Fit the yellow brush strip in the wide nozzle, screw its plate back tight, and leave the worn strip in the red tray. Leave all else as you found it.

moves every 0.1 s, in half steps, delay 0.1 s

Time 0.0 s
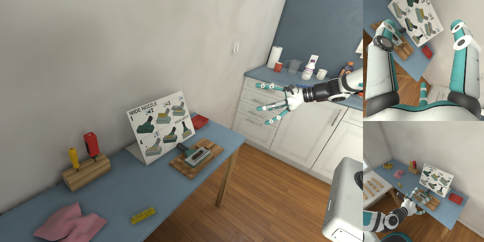C532 R604589441427550546556506583158t500410647i585472647m553573647r447573647l415472647e661491336

hold
B503502500
B509507500
B518514500
B527522500
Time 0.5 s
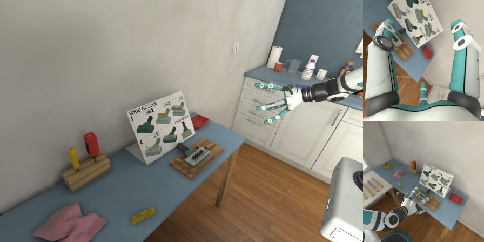C532 R601589441426550546556506583158t500410647i585472647m553573647r447573647l415472647e659491337

R493502500 B536528499
B543533499
B547537499
B550540500
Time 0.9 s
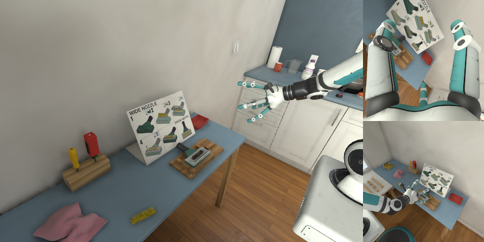C532 R581589442427550546556506583158t500410647i585472647m553573647r447573647l415472647e641491338

B552542500
B553541499
B551540499
B548537499
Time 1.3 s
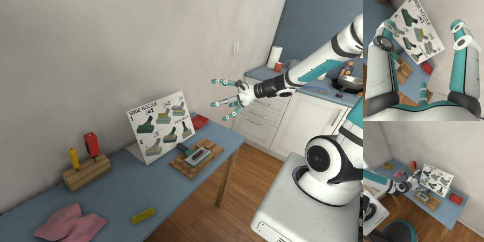C532 R552589443427550547556505582158t500410647i585472647m553573647r447573647l415472647e613491339

B542533499
R504498500 B536528500
B528522500
B519515500
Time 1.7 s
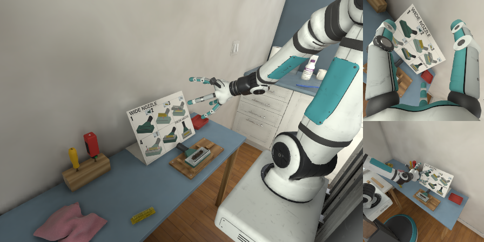C532 R530589445427550547556505582158t500410647i585472647m553573647r447573647l415472647e590491340

B510508500
hold
hold
hold
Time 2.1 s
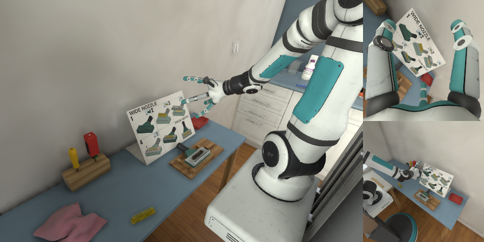C532 R526589445427550547557506582158t500410647i585472647m553573647r447573647l415472647e583491340

hold
hold
R500504500
R502518501e499518502
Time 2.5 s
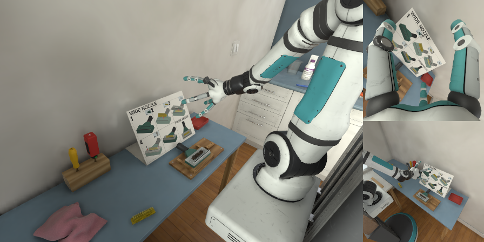C532 R526589445427550547556505582158t500410647i585472647m553573647r447573647l415472647e583491340

R502536501e500536500
R502544501e500546500
R502542501e501544498
R503534499e502540494
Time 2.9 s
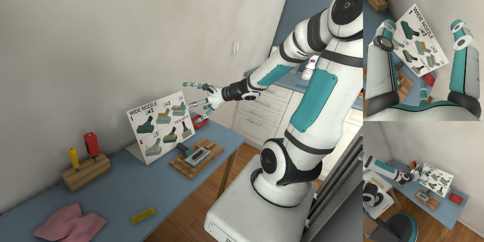C532 R526597445427550547556506582158t500410647i585472647m553573647r447573647l415472647e583497341

R501518498e502524494
hold
hold
R502500501
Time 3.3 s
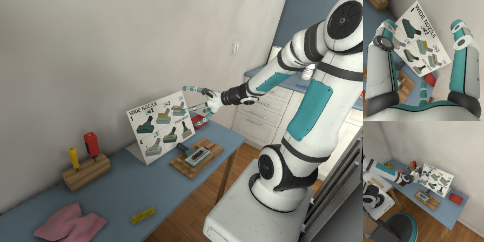C532 R526600445427550547556505582158t500410647i585472647m553573647r447573647l415472647e583502340

hold
R499498502t500501500i499500500m499499500r501499500l501500500
R480498501501490498500t500504500i496501500m497496500r503496500l504501500
R455496500500476496500t500508500i493503500m496494500r504494500l507503500
R425494499500462493500t500510500i491503500m495492500r505492500l509503500
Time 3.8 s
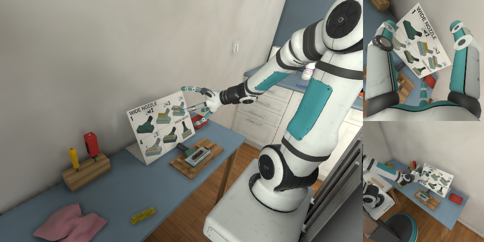C532 R523600445425550543552505585157t500413647i583473647m551570647r449570647l417473647e583502341

R402496496501452491500t500510500i491503500m494492500r506492500l509503500
R392502490502448489500t500502502i494502502m496494502r504494502l506502502
R390508482501446487500t500495500i501500500m500501500r500501500l499500500
R392514476503446485500t500497499i499500499m500500499r500500499l501500499
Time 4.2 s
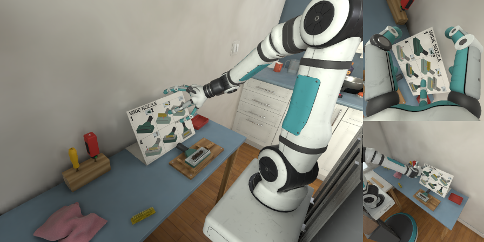C532 R502601442419556516521501598138t500421648i573476648m545562648r455562648l427476648e579503354

R394520472503448485500t500502499m499499499r501499499
R396526469502450482500t500506499i498501499l502501499
R399532468502452482500t500509501i491503501m494492501r506492501l509503501
R402538468505454482500t500501500i499500500m500500499r500500499l501500500
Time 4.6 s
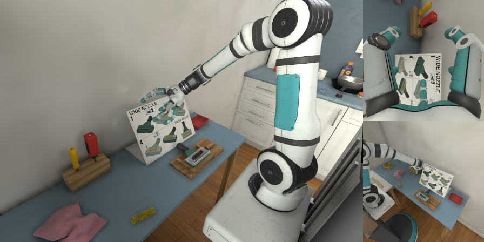C532 R479606435426567488483499598136t500423647i572477647m544561647r456561647l428477647e569506368

R403542466506454480500t500501500i497501500m499498500r501498500l503501500
R405544463509456479500t500498499i504499499m503504499r497504499l496499499
R408548462509458479500
R410550463511460479500
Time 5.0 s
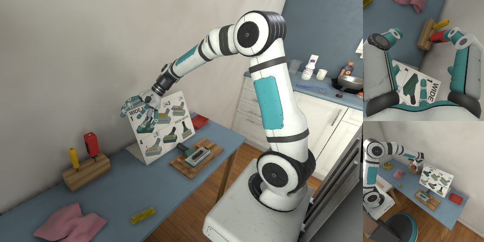C532 R459616427445578469451500587133t500425647i570477647m543560647r457560647l430477647e553514379

R412552467511464479500
R423546483511472483500
R434538503507482490500
R450526518503490495500
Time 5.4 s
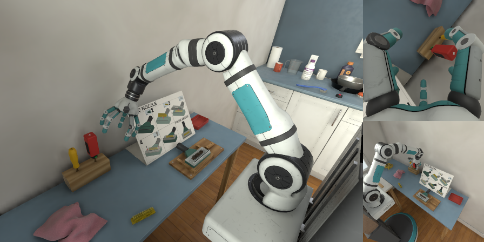C532 R441627422465587464432503573136t500424646i572477646m545561646r455561646l428477646e536527385

R465518525
R480510520
R492504509
hold
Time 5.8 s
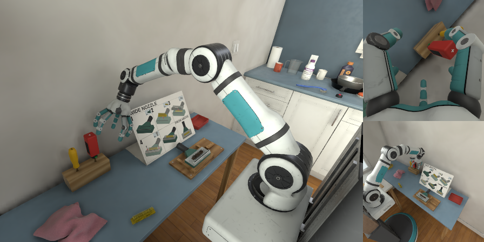C532 R434631426468588464429503571136t500424646i572477646m545561646r455561646l428477646e528537389

hold
hold
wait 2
R504496500
R506494502
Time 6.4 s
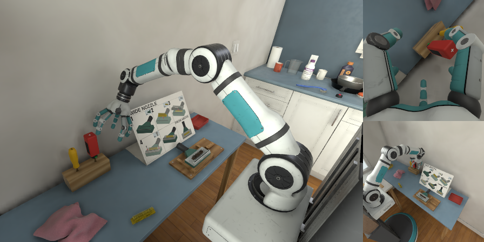C532 R434631426468588464430503571136t500424646i572477646m545561646r455561646l428477646e528537389

hold
hold
hold
R494520498
R488542497
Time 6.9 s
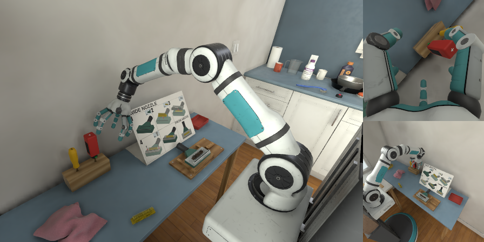C532 R434631427468588464430503571136t500424646i572477646m545561646r455561646l428477646e528537389

R481560497
R479564496
R481566493
R483564489
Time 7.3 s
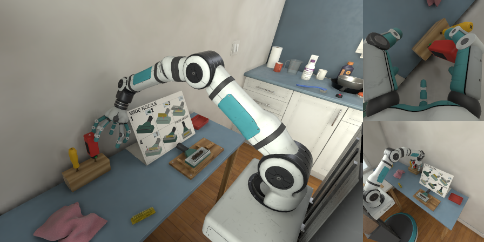C532 R430642426468588464429503571136t500424646i572477646m545561646r455561646l428477646e523544391

R484560487
R485558486
R488554485
R491548487
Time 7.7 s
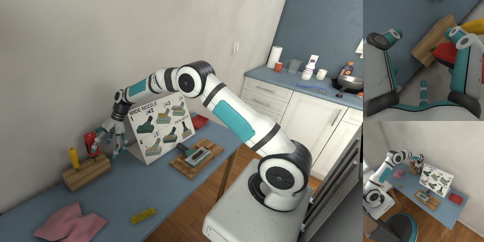C532 R426656423468588464429503571136t500424646i572477646m545561646r455561646l428477646e518552392

R494536491501500503500
R497526493
R503512492498502499500
R507500490496502495500
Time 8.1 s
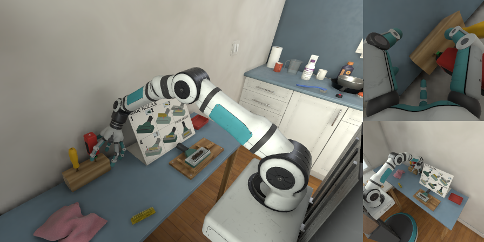C532 R424665421467587464429502571136t500424646i572477646m545561646r455561646l428477646e516557392

R510494492496502495500
R510494492495502497500
R510494492493502496500
R510494492493502496500m499497501
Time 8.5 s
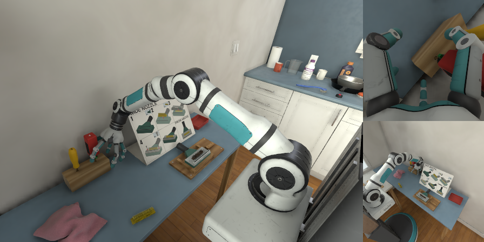C532 R425665419469587462431507572137t500424646i572477646m545563646r455561646l428477646e516557392

R510494492495500497500
R510494492496500495500m498494501
Rm497492501
R506498499m497491502
